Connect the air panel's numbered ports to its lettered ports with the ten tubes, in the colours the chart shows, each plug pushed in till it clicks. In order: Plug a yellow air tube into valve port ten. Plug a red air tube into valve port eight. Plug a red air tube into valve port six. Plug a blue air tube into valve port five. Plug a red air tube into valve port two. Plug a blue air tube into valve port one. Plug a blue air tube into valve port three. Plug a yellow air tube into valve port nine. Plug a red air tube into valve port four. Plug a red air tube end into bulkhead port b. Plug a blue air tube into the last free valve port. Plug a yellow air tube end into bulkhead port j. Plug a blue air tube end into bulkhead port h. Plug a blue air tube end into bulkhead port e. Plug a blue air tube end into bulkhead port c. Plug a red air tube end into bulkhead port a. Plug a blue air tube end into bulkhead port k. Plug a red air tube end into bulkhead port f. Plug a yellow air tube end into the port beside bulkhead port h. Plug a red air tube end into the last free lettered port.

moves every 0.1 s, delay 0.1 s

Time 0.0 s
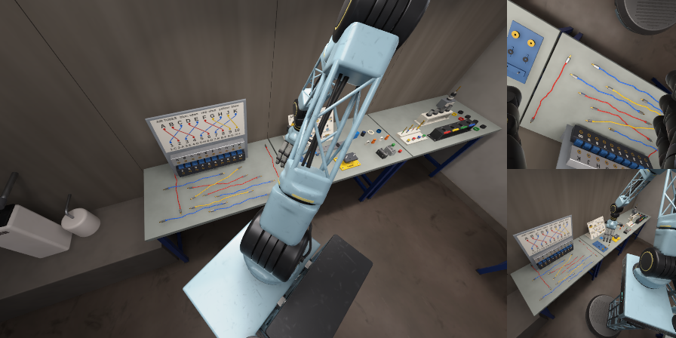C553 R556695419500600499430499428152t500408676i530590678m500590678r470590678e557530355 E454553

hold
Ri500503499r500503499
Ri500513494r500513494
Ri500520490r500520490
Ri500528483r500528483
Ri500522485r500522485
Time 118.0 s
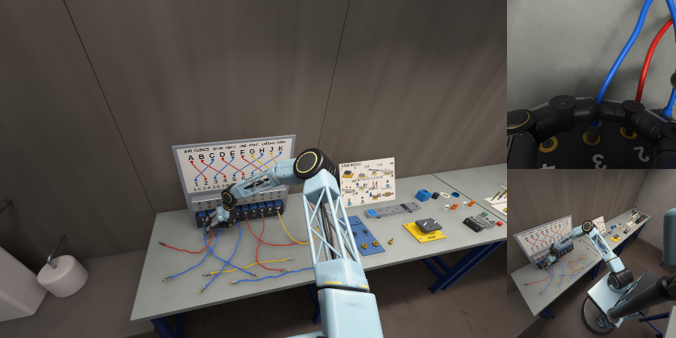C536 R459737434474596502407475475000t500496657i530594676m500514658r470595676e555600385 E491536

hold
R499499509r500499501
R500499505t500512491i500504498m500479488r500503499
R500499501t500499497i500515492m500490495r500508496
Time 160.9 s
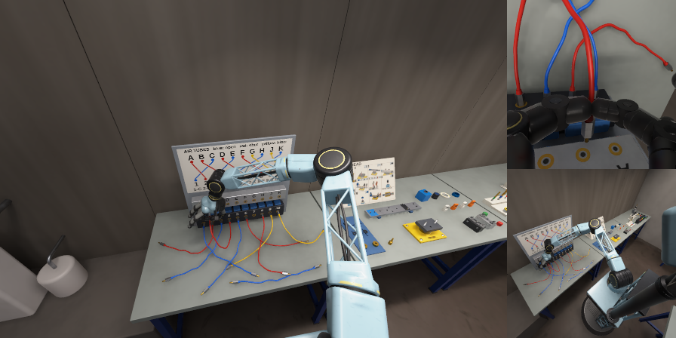C536 R447704419473596506406476476000t500489659i530595676m500509661r470595676e570598383 E491536

R500496512
R500496513
R499499511
R498502510
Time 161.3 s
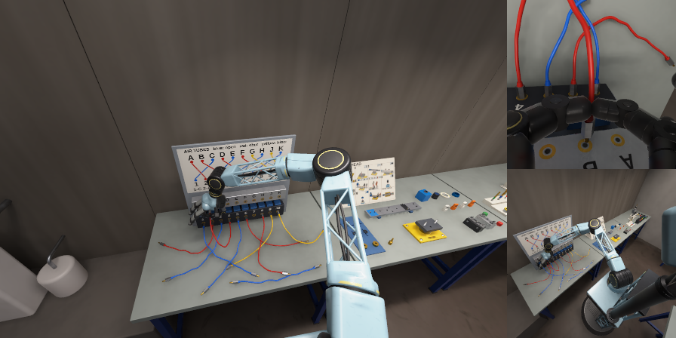C536 R447703423473596505406475476000t500489659i530595676m500509661r470595676e569598383 E491536

R498504508
R498503506
R499503503
R500504502
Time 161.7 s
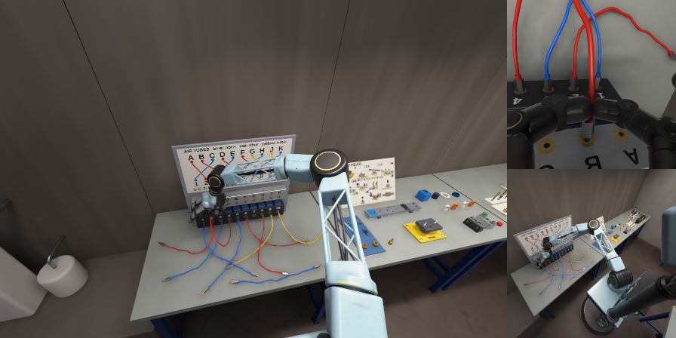C536 R446704427473596505406475476000t500489659i530595676m500509661r470595676e567600384 E491536

R500504502e502506501
hold
hold
hold
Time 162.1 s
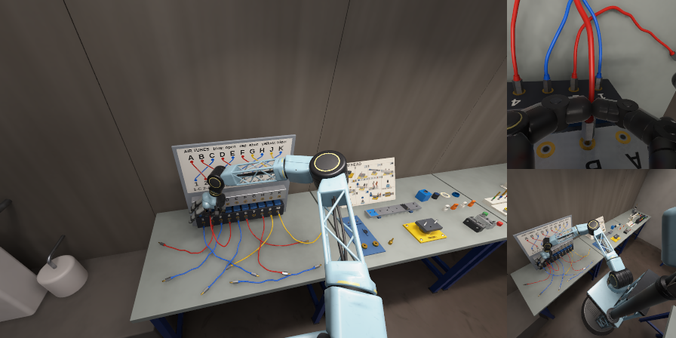C536 R446705427473596505406475476000t500489659i530595676m500509661r470595676e567602384 E491536

R500500502
R500499504
R499498507
R498497510
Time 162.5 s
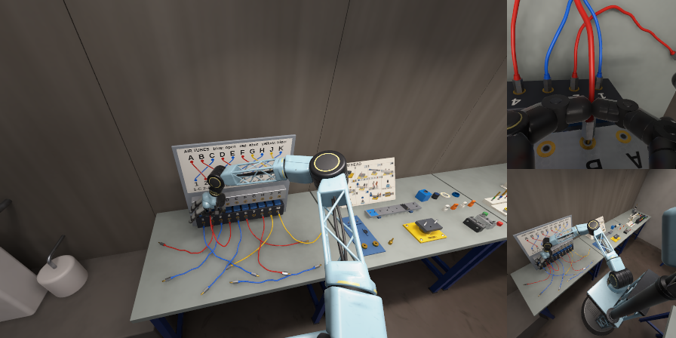C536 R446705428474596505406476476000t500489659i530595676m500509661r470595676e567602384 E491536

R498498512
R498499512
R498500513
R499500513
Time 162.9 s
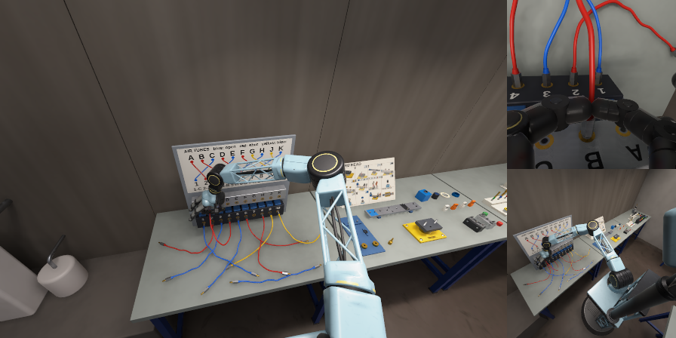C536 R445704431474596505406475475000t500489659i530595676m500509661r470595676e565603385 E491536

R499501511m500472480
Rt500516489m500474482r500501499
Rt500514490i500502499m500478485r500502499
Rt500512492i500504498m500481488r500505498
Rt500509494i500507497m500484491r500507497
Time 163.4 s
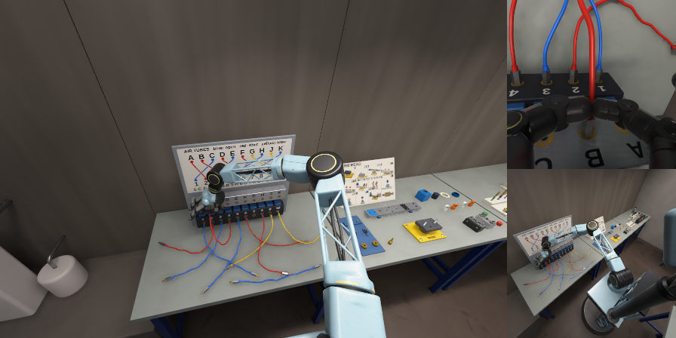C536 R445705432474596505406476475000t500489659i530595676m500509661r470595676e565603385 E491536

R500500509t500508495i500508496m500486492r500507496
R501500506t500504496i500511494m500492494r500510494
R502501502t500496498i500516490m500502497r500516490
R502501499t500490499i500516489m500509499r500519487
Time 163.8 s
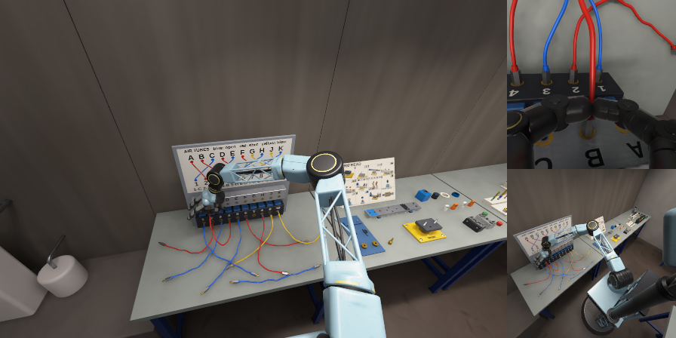C536 R445704432474596505406476475000t500488659i530604672m500509661r470604672e565603385 E491536

R502500498t500489500i500515488m500511500r500515489
R501500497i500510492m500511501r500509492
R500499497t500496500m500505500e502504501
Rt500499500m500501500e502504501
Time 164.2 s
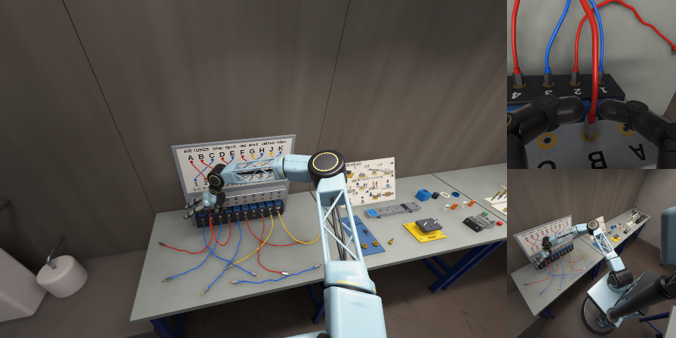C536 R446705430473596506406475476017t500479658i530623659m500519660r470623659e566601384 E491536

Rm500499500
hold
Rm500499500
hold
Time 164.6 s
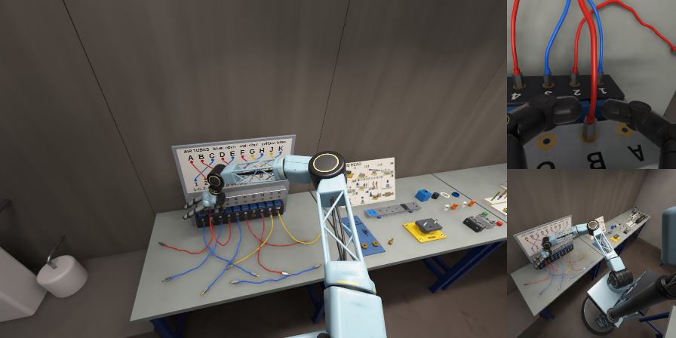C536 R446705430473596506406476476020t500478658i530625657m500520660r470624657e566603384 E491536

hold
R502493496500499500500
R505487490500497500500
R514486476500489498500
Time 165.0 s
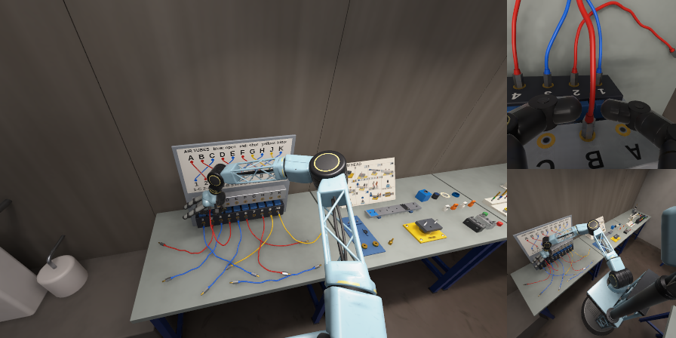C536 R447703428473596505406476475019t500478658i530625657m500520660r470624657e567602384 E491536

R523493463500480496500e522493494
R530508455500474495500e526501495
R533520452500470494500e524505496
R534527450501468493500e521507497
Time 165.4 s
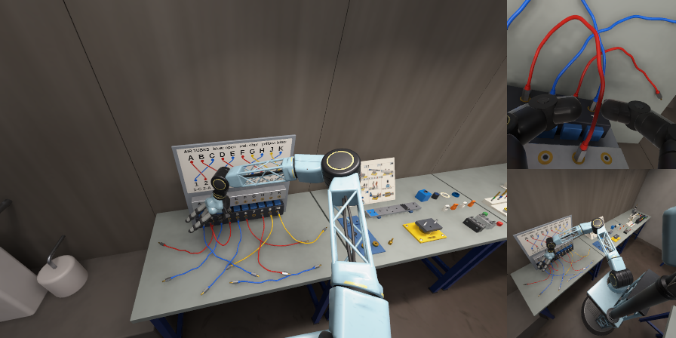C536 R456703412478598499417481447019t500478658i530625657m500520660r470624657e575598382 E491536

R534528449501467493500e518506497
R535526448502466493500e515505497
R535524447503465493500e513500496
R535522446504465494500e512496495
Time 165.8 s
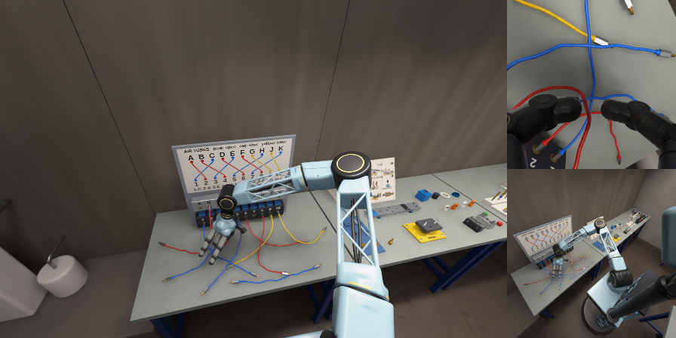C536 R471714390489599494451490413019t500478658i530625657m500520660r470624657e584600380 E491536

R534520446504465495500e509495495
R531517451504468495500e507493496
R527515458504472496500e504495497
R519510470503480497500e503498499
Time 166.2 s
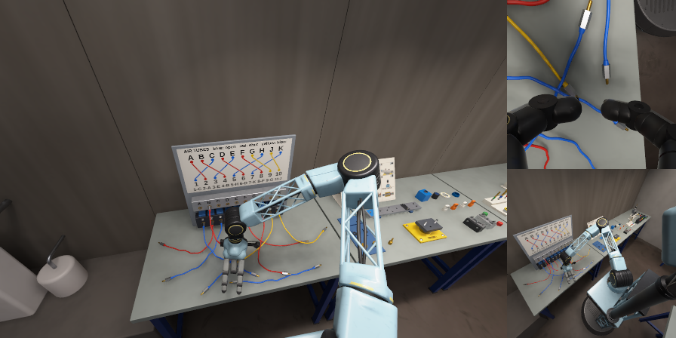C536 R485722369498600498498498400019t500478658i530625657m500520660r470624657e588598378 E491536

R512506481501488498500e501497499
R505502491500495499500e500499500
R501501497
R500500500500500500500
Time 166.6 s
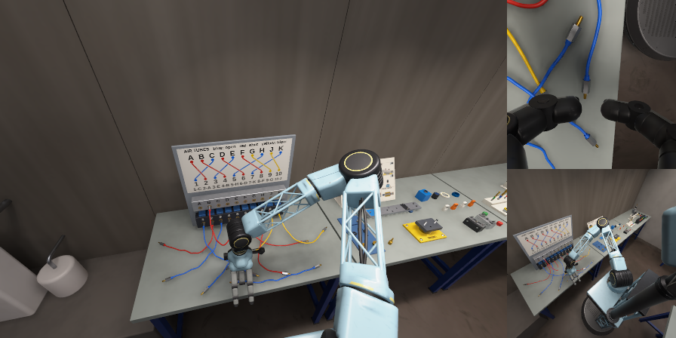C536 R490724362500600501514501401019t500478658i530625657m500520660r470624657e589597377 E491536

hold
hold
R501506501500501500500
R502515502500502500500
R502527503500504500500
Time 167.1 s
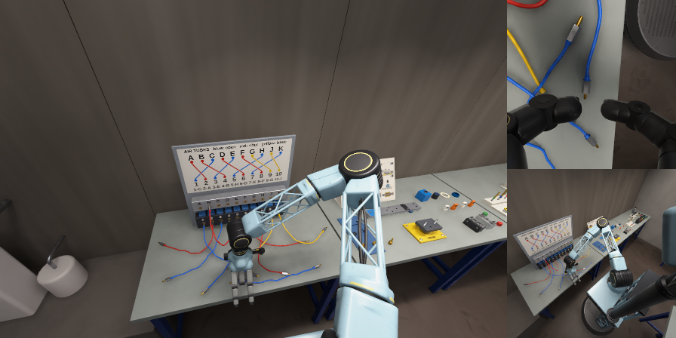C536 R490725362500600501514501401019t500478658i530625657m500520660r470624657e589598377 E491536

R502537504500505500500e496529509
R503542504500505500500e497535509
R504541503500505500500e497532508
R502534502e496527506
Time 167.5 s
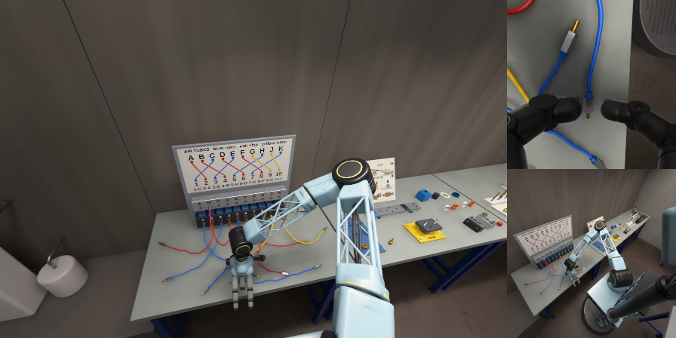C536 R491739364500600500507500400019t500478658i530625657m500520660r470624657e588609381 E491536

R501526500500501500500e496522504
R500517500
R501510500
R500505500
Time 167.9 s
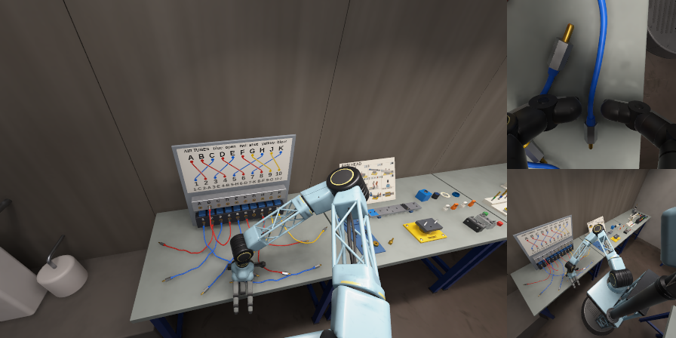C536 R492751364500600500504500400019t500478658i530625657m500520660r470624657e586618383 E491536

hold
Rm500500501
hold
Rt500501501m500499501
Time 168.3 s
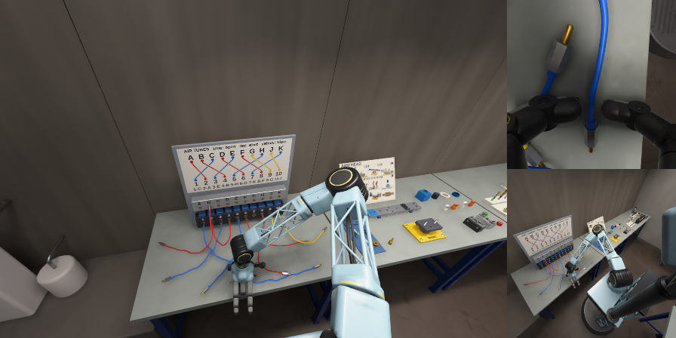C536 R492752364500600500505500400019t500478657i530625657m500520659r470624657e586618383 E491536

Rt500504501m500496501
hold
Rt500504500m500496500
Rt500504500m500496500
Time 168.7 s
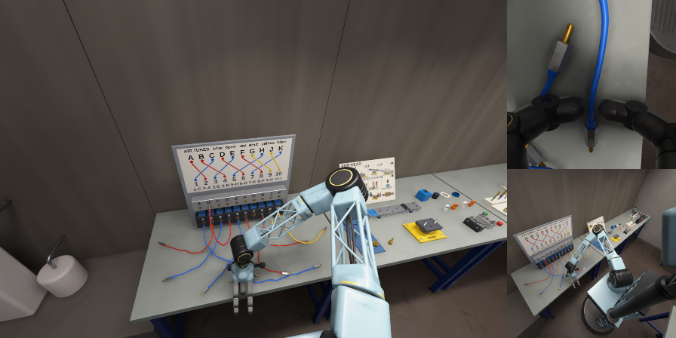C536 R492752364500600500505500400013t500481658i530625657m500517660r470624657e586618383 E491536

Rm500496500
Rt500503501m500496501
Rt500503501m500496501
Rt500503501m500496501
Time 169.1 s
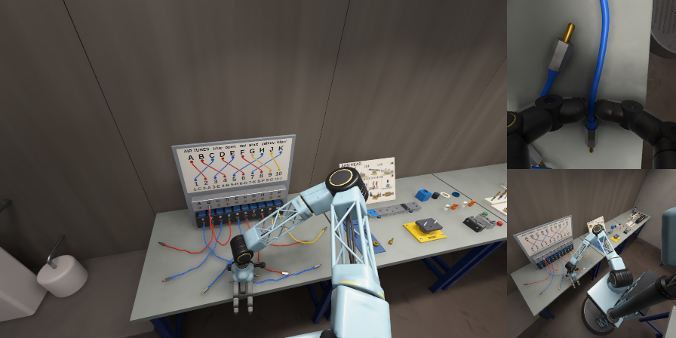C536 R492752364500600500505500400005t500484657i530625657m500512659r470624657e586618383 E491536

Rt500504501m500496501
Rt500504500m500496500
Rt500504500m500495500
Rt500503498i500499501m500495497r500499501
Rt500509494i500496503m500484491r500497503
Rt500515490i500493506m500476483r500494505
